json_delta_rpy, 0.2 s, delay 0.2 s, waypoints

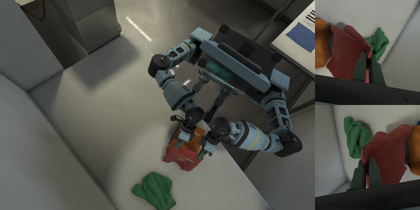R 642 -11 230, 61 9 -79, -78 -12 -62, 7. L 617 111 228, 61 8 -79, 78 11 62, 7. Base. Camera 863 -68 1117, -36 -16 -92, -57 82 8

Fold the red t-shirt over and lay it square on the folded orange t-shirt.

{"right": {"position": {"x": -19.0, "y": -3.2, "z": -5.2}, "rotation": {"roll": 0.2, "pitch": 0.9, "yaw": -0.1}, "grip": 0.06}, "left": {"position": {"x": -20.1, "y": -2.4, "z": -6.2}, "rotation": {"roll": -0.1, "pitch": 1.1, "yaw": 0.1}}, "base": {"forward": 0.1, "left": -0.1, "turn_left": 0.0}}
